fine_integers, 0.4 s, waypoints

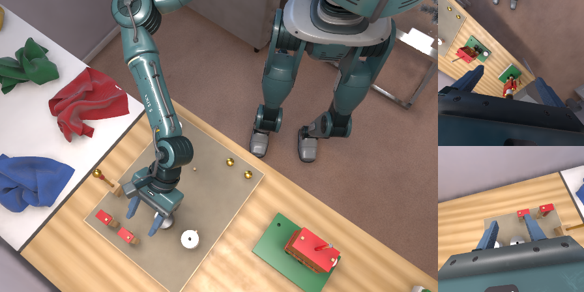R 596 -456 950, 61 -36 -71, -51 -86 0, 56. L 513 205 1315, 0 0 -100, 0 100 0, 110. Base. Camera 685 -266 1767, -34 -4 -94, -10 99 0
59583,-45625,94991,26364,-7247,10909,5599,51265,20505,131519,-2,31388,-5,11000,0,0,0

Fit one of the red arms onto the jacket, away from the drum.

61234,-50569,90113,26388,-7213,10808,5599,51263,20493,131513,-3,31394,-1,11000,3,8,0
